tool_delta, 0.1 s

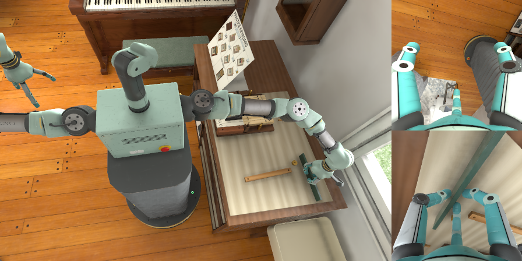R 625 1039 316, 0 100 0, -99 0 -13, 26, tips 0 -21 147, 18 10 146, -18 10 146. L -649 781 598, 0 100 0, 64 0 77, 142, tips 0 82 147, 71 -41 147, -71 -41 147. Base. Camera 1082, 4 88 47, 100 -5 0

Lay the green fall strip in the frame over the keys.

R500500502500500500501t500500500i500500500m500500500 L500500500 B500500500
